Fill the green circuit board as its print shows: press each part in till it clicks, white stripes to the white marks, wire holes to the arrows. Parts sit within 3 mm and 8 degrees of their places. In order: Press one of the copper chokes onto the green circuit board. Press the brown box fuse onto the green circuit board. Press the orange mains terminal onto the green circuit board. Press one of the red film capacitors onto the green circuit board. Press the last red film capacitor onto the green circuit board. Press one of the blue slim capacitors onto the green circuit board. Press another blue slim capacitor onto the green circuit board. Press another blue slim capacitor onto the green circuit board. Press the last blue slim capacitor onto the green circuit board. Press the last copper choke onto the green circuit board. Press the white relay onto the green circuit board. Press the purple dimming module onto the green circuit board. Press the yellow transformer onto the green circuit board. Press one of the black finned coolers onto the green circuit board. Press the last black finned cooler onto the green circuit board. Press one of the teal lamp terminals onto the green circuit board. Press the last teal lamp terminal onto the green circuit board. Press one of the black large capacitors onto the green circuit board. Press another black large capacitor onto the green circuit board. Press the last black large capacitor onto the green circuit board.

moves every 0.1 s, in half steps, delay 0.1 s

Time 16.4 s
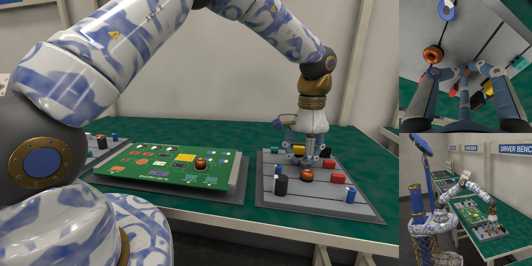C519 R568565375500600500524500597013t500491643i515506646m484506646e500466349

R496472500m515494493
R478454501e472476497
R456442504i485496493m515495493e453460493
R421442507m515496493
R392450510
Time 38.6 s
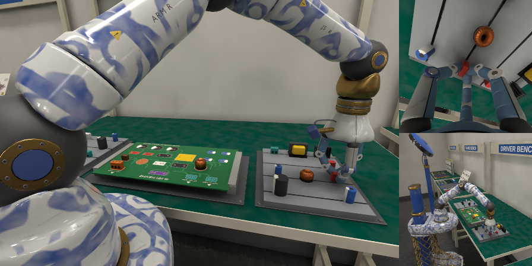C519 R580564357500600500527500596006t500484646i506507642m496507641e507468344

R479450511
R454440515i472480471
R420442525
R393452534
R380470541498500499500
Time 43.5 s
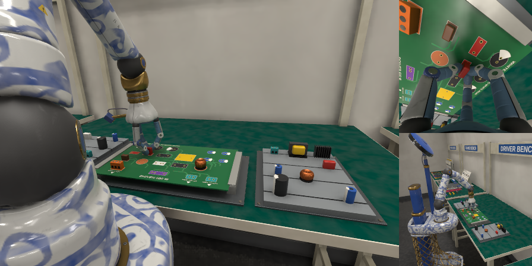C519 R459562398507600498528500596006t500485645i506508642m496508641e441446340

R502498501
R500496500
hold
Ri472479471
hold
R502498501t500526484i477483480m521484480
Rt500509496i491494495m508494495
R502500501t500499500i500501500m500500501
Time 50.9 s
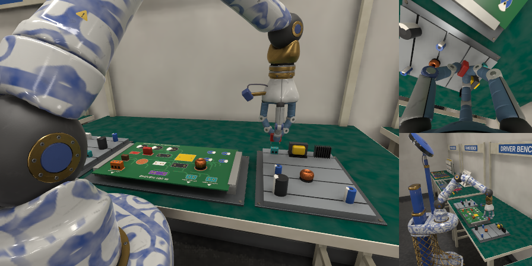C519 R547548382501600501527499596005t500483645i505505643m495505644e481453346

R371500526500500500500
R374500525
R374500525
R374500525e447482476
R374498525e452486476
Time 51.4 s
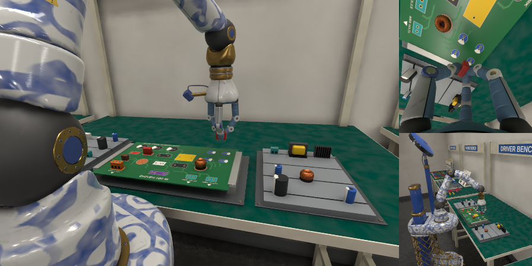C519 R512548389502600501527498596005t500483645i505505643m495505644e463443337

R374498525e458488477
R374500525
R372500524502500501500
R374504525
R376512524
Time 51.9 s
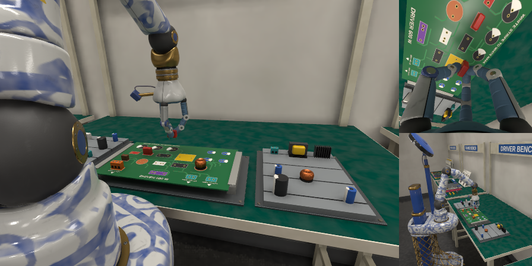C519 R476548396502600501527498596005t500483645i505505643m495505644e451440331

R385522522500498500500
R411532517
R442536512
R473530507
R493520500
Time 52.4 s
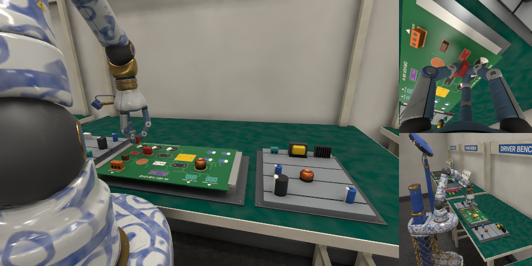C519 R449555401503600501526498597005t500483645i505505643m495505644e441443335

R500512500
R500506500
hold
R503500499
R503500499
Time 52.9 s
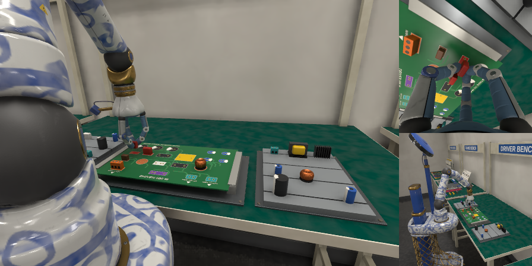C519 R448558401503600502526498597005t500483645i505505643m495505644e441444337

hold
R500500500
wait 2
R501504498500502500500
R502508497500504500500
R501510498
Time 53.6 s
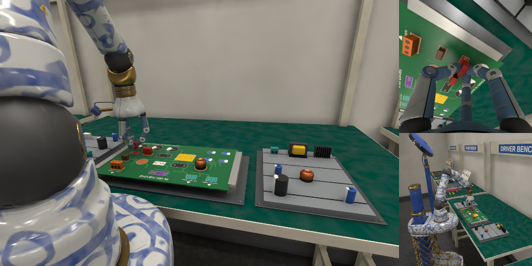C519 R448559401503600502527498596005t500483645i505505643m495505644e441444337

R501510498
R500508500
hold
R500504500
hold
hold
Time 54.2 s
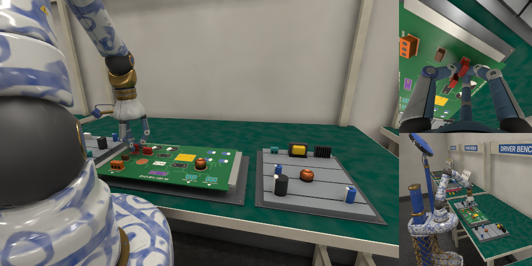C519 R448560401503600502528498596005t500483645i505505643m495505644e440445338

R500512500
R500520500
R500524500
R500526500
R499528502t500531479e487512513
R500524500m532478465
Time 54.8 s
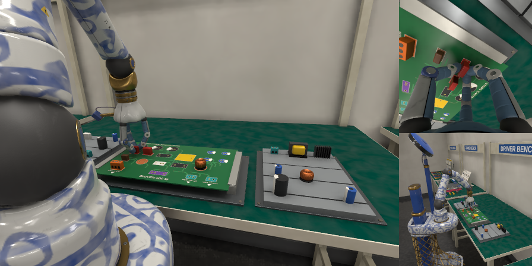C519 R449562401502600502528498596005t500483644i505506642m495506643e440446340

hold
hold
R500514500
R500508500
R500502500
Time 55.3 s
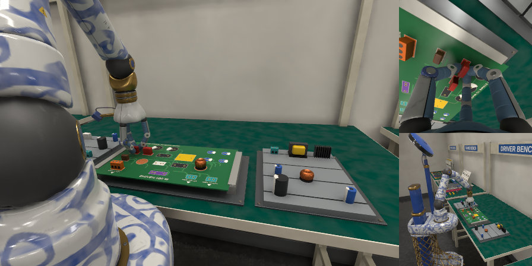C519 R448562401503600502528498596005t500484644i505506642m496506644e439446340

R499498502
R499496502
hold
R500498500
hold
Rt500525485i475483477m526482475
R500496500t500509496i491494494m510493493
Rt500499500i500500501m500500501
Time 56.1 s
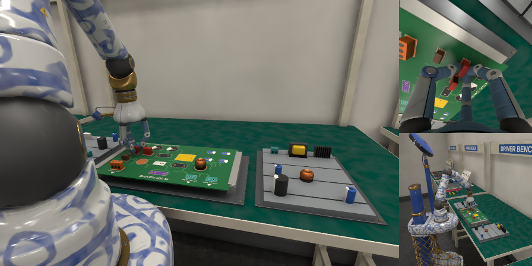C519 R448562401503600502528498596005t500483645i505506643m495506644e439446339

Rt500499500i501501500m499500500
Rt500499499i501501499m499500499
Rt500499499i501500499m499500499
Rt500495500i506503501m494503500
Rt500492501i510504502m487505501
Ri512504503m484506502
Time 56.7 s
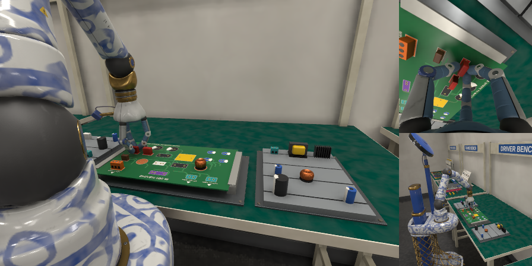C519 R448562401503600502528498596013t500479645i508508643m492508644e439446339

R500498500t500498501m490503502
R500486500t500502501m496501501
R498472499i503501501
R488458497
R468454495t500502500i499499500m502499500
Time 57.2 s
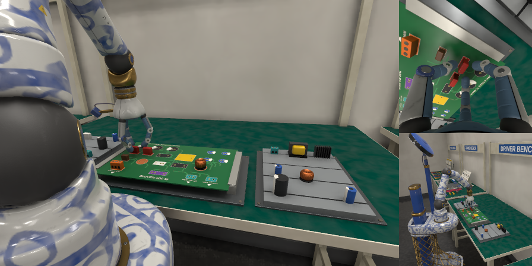C519 R448558401503600502528498596033t500475647i520512646m479512646e440444337

R433466488499500502500t500503499i496497499m503498499
R402484481t500512495i485491493m515491493
R382494479497500501500t500502499i498499499m502499499
R374498477497498501500t500509497i489494495m511493495
R372500477498498503500t500496503i507504504m494503504
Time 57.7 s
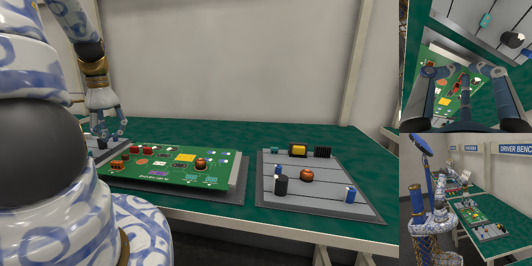C519 R428551397502600501528498596014t500483644i512507643m488507643e436442330

R372500477t500501500i498499500m502499500
R381504478t500495503i508504504m493504504e451516496
R393508481498500503500e452518499
R427518487
R460524493
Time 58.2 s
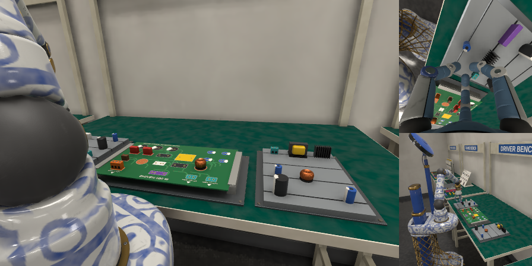C519 R394552391501600500527500596022t500480646i516509646m484509646e423446329

R485522498t500499500
R497518498
R500512500
R502506501
hold
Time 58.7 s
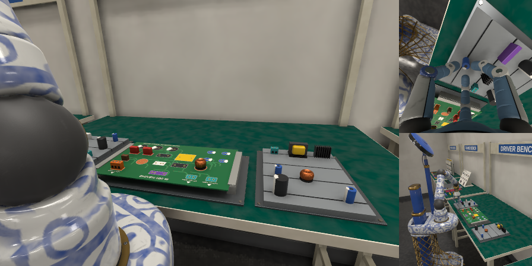C519 R388557390500600499527500596026t500479647i518510647m482510647e419449331

hold
hold
R500508500
R499518502
R499520502
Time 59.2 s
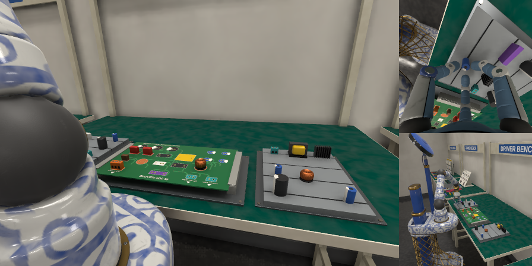C519 R388559390500600499527501596026t500479647i518510647m482510647e419449331

R500518500t500503500i497498500m503499500
R501512498t500505500i495497500m505497500
R502506501t500505500
R502502501t500505500i495497500m505497500
R500500500t500505500i495497500m505497500
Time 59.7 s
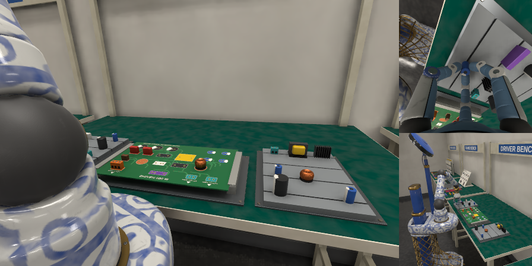C519 R388562391500600499527500596017t500483647i514508647m486508647e418451333

Rt500501499i498499499m501499499
Rt500508496i490494494m510494494
Rt500515492i481489487m519489487
Rt500520489i476486483m524486483
R500498500
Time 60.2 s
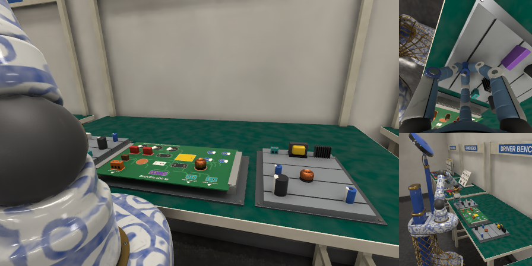C519 R388563391500600499527500596012t500485646i512507646m488507646e418451333

R500486500t500516491i480488486m520489487
R502470501t500513493i484490489m516491490
R507454500
R519442500i484490490
R552444503
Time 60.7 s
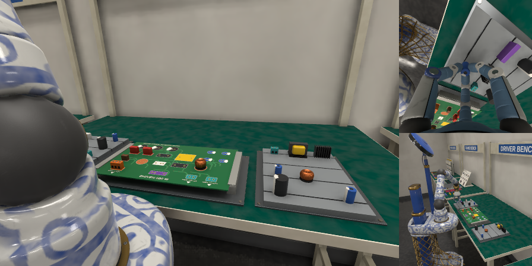C519 R390553391500600500527500596012t500486646i512507646m488507646e422447330

R586454504t500514493i482489489m517490489
R609474504t500516492i480488487m520489487
R624490506t500517490i478486485m522488485
R629498507t500518490i477486484m523487484
R630500508
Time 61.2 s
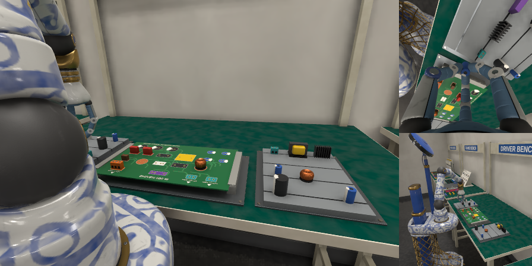C519 R417546392499600500527501596012t500486646i512507646m489507646e435441326

R630500508501500498500
R630500508
R631500506e524498507
R629500507
R629500507
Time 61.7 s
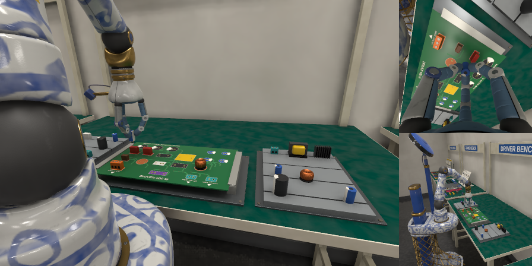C519 R453547394499600500527500596012t500486646i512507646m489507646e445439326

R630500508
R630500508
R629502507
R627510506
R620518506
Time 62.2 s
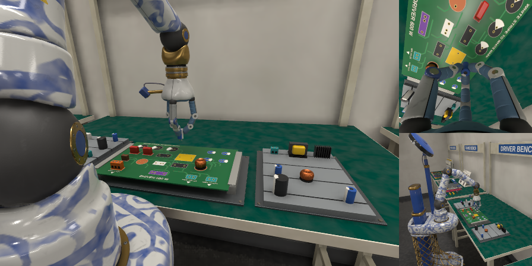C519 R489547395499600500527501596012t500486646i512507646m489507646e453441334

R595528505
R563534503
R531528502
R508520502t500516492i480487487m520489487
R500512500t500514493i483488489m517490489
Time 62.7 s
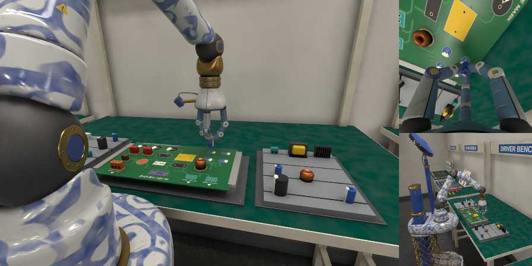C519 R508554396499600500527500596012t500486646i512507646m489507646e462448345

R500506500t500512494i484489490m516491491
R500502500
Rt500513493
hold
hold
R498502499
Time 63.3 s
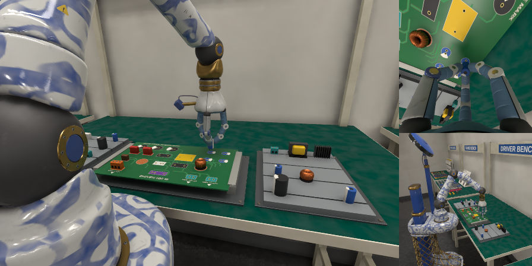C519 R507556396500600500527500596012t500485646i512507646m488507646e462448346

R499506497
R501508498
R500510500
R500508500
R500504500e494504506
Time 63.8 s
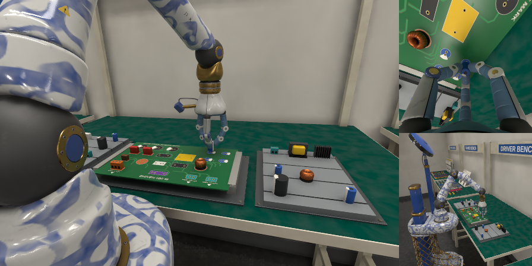C519 R507558396500600500527500596012t500486646i512507646m488507646e462449347

R500504500t500515492i482488488m518489488
Rt500517491i479486486m520488486
Rt500518490i477485484m522487484
R500504500m522487485
hold
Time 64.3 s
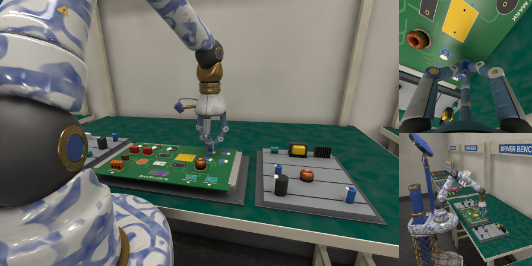C519 R507558396500600500527500596012t500486646i512507646m489507646e461449347

hold
R500512500t500527483i468480473m531482474
R500518500t500532477i462477463m536478465
R500522500t500533476i462477462m537478464
R500526500
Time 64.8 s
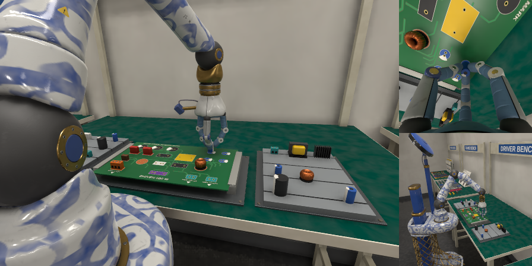C519 R507559396500600500527500596011t500486645i512506646m490506645e462449348

R498522499t500532477i461478462m537478463
R498524499
hold
hold
R498516499
R498508499
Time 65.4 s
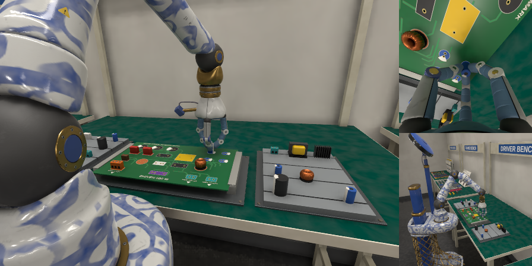C519 R508560396500600501527499596010t500487645i512507645m490507645e462450348

R498502499
R498498499
R498498499
hold
R500498500
hold
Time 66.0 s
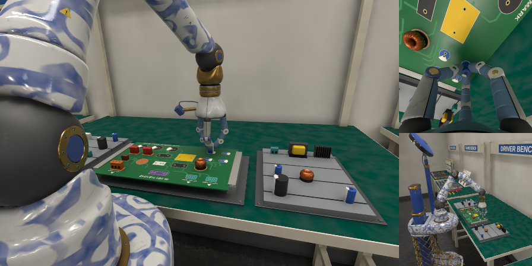C519 R507560396500600500527500596010t500487645i512507646m490507645e462450348

Rt500525484i468481474m530482474
R500496500t500509496i488493494m512493494
Rt500499500i500500501m500500501
Ri501501500m499500500
Rt500499499i501501499m499501499
Rt500499499i501501499m499501499
hold
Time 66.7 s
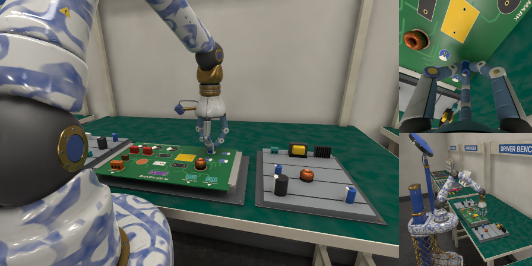C519 R507559396500600500527500596017t500484645i515509646m487509646e462449348

R500496500i500500499m500500499
R500486500
R501474498t500499500i501501500m499501500
R511462490500508500500
R527458479500520500500i502501500m497501500
R555472458500540500500t500498501i502501501m497501501
